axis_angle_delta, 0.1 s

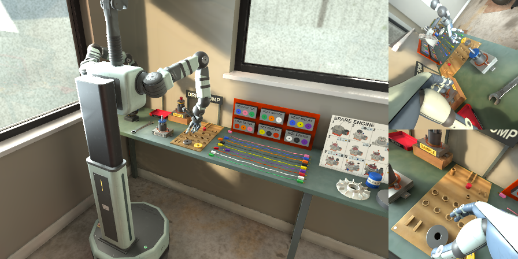R 358 -257 875, -27 41 -87, 95 -5 -32, 64, tips 12 1 105, 20 77 106, 6 77 105, -8 34 55. L 518 194 1012, 1 0 -100, -5 100 0, 81, tips 13 10 103, 18 -89 104, 3 -89 105, -11 -90 102. Base. Camera -927 -934 1638, 79 40 -46, 46 -89 2

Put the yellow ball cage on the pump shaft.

right position: -0.3 -1.5 -0.5; rotation: -0.53 -0.54 0.66 9.9; gripper: 6.4; thumb: 0.0 0.0 0.0; index: 0.0 0.0 0.0; middle: 0.0 0.1 0.0; ring: 0.0 0.0 0.1
left position: 0.0 0.0 0.0
base: 0.0 0.0 0.0
